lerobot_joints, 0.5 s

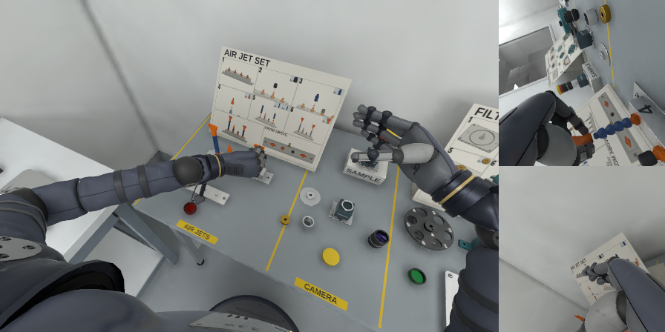R joints 4 18 4 140 -116 61 -109, 429 -86 1225, 8 100 -3, 100 -8 -6, 96, tips 15 -12 123, 21 106 124, 4 106 125, -13 107 122, -28 104 102. L joints 26 52 -58 112 27 -8 -53, 532 110 976, 92 -16 -35, 17 99 -2, 3, tips 15 -33 124, 16 -58 126, 7 -44 68, -10 -41 61, -21 -40 55. Torso joints 799. Base. Head 16 54. Camera 120 20 1501, 56 16 -81, 27 -96 0
{"right_j1.pos": 4.1, "right_j2.pos": 17.7, "right_j3.pos": 4.0, "right_j4.pos": 140.3, "right_j5.pos": -116.0, "right_j6.pos": 61.1, "right_j7.pos": -109.0, "right_grip.pos": 100, "right_thumb_x.pos": 14.9, "right_thumb_y.pos": -12.0, "right_thumb_z.pos": 123.1, "right_index_x.pos": 21.1, "right_index_y.pos": 105.6, "right_index_z.pos": 124.2, "right_middle_x.pos": 3.9, "right_middle_y.pos": 106.3, "right_middle_z.pos": 125.3, "right_ring_x.pos": -12.5, "right_ring_y.pos": 106.7, "right_ring_z.pos": 121.6, "right_little_x.pos": -28.1, "right_little_y.pos": 104.4, "right_little_z.pos": 102.2, "left_j1.pos": 26.1, "left_j2.pos": 52.3, "left_j3.pos": -58.0, "left_j4.pos": 112.3, "left_j5.pos": 26.6, "left_j6.pos": -8.4, "left_j7.pos": -53.5, "left_grip.pos": 4, "left_thumb_x.pos": 15.4, "left_thumb_y.pos": -32.5, "left_thumb_z.pos": 124.5, "left_index_x.pos": 16.2, "left_index_y.pos": -58.3, "left_index_z.pos": 125.6, "left_middle_x.pos": 6.7, "left_middle_y.pos": -43.6, "left_middle_z.pos": 67.8, "left_ring_x.pos": -10.2, "left_ring_y.pos": -40.6, "left_ring_z.pos": 60.5, "left_little_x.pos": -21.4, "left_little_y.pos": -40.4, "left_little_z.pos": 54.7, "t1.pos": 798.9, "forward.pos": 0.0, "left.pos": 0.0, "turn_left.pos": 0.0, "pan.pos": 15.8, "tilt.pos": 54.1}

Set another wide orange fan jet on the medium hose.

{"right_j1.pos": 4.1, "right_j2.pos": 17.7, "right_j3.pos": 4.0, "right_j4.pos": 140.3, "right_j5.pos": -116.0, "right_j6.pos": 61.1, "right_j7.pos": -109.0, "right_grip.pos": 100, "right_thumb_x.pos": 14.9, "right_thumb_y.pos": -12.0, "right_thumb_z.pos": 123.1, "right_index_x.pos": 21.1, "right_index_y.pos": 105.6, "right_index_z.pos": 124.2, "right_middle_x.pos": 3.9, "right_middle_y.pos": 106.3, "right_middle_z.pos": 125.3, "right_ring_x.pos": -12.6, "right_ring_y.pos": 106.7, "right_ring_z.pos": 121.6, "right_little_x.pos": -28.2, "right_little_y.pos": 104.3, "right_little_z.pos": 102.2, "left_j1.pos": 26.0, "left_j2.pos": 51.9, "left_j3.pos": -58.8, "left_j4.pos": 111.1, "left_j5.pos": 26.7, "left_j6.pos": -7.5, "left_j7.pos": -53.4, "left_grip.pos": 0, "left_thumb_x.pos": 16.1, "left_thumb_y.pos": -38.2, "left_thumb_z.pos": 122.5, "left_index_x.pos": 16.8, "left_index_y.pos": -53.1, "left_index_z.pos": 124.0, "left_middle_x.pos": 6.6, "left_middle_y.pos": -43.6, "left_middle_z.pos": 67.6, "left_ring_x.pos": -10.4, "left_ring_y.pos": -40.9, "left_ring_z.pos": 60.5, "left_little_x.pos": -20.9, "left_little_y.pos": -40.3, "left_little_z.pos": 54.5, "t1.pos": 799.0, "forward.pos": 0.1, "left.pos": 0.0, "turn_left.pos": 0.0, "pan.pos": 15.8, "tilt.pos": 54.1}
